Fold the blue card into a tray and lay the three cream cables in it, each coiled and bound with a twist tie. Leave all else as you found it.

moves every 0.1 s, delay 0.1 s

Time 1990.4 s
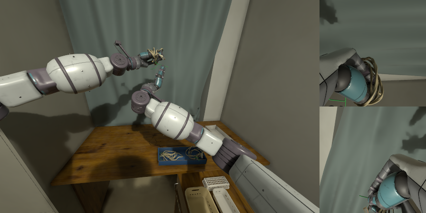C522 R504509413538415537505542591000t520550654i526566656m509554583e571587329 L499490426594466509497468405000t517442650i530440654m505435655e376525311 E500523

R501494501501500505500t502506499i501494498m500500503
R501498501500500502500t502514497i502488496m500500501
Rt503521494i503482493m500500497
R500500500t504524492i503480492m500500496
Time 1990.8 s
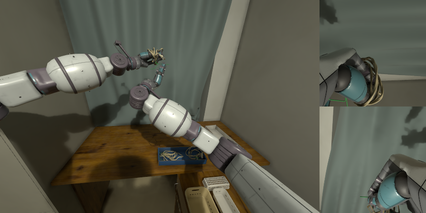C522 R505506413544418536501541591000t519549654i526563655m509554588e568586329 L499490426594466509497468405000t517442650i530440654m505435655e376525311 E500523

Rt505524492m500500496
Rm500500496
hold
R497504500t504517494i501483493m500500499
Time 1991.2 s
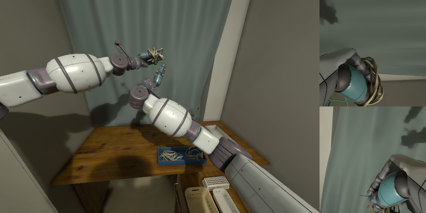C522 R505506413544418537501541591000t519552654i527564655m509554584e567586329 L499490426594466509497468405000t517442650i530440654m505435655e376525311 E500523

R494509500500500499500t503503497i499496497m500500505
R492513500500500498500t503490499i498513501m500500508e498503499
R491514500500500498500t503487499i498513500m500500508e499503499
R491512500500500498500i498511500m500500506e497503499
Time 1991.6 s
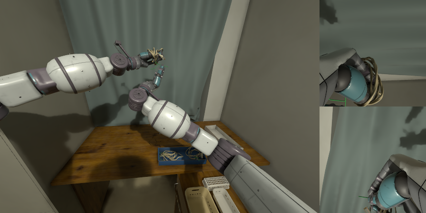C522 R503510413543417537501541591000t519550653i526566655m509554587e567588329 L499490426594466509497468405000t517442650i530440654m505435655e376525311 E500523

R490512500t500494501e494505499
R491508501500500499500e493502500
R491506502e493501500
R490504502e492500501
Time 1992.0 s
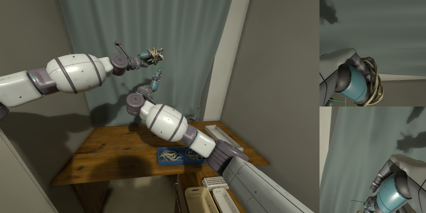C522 R499514413541417537502541591006t522539653i524577655m509554592e565589329 L499490426594466509497468405000t517442650i530440654m505435655e376525311 E500523

R489503503
R489501503
R491498503
R493495503
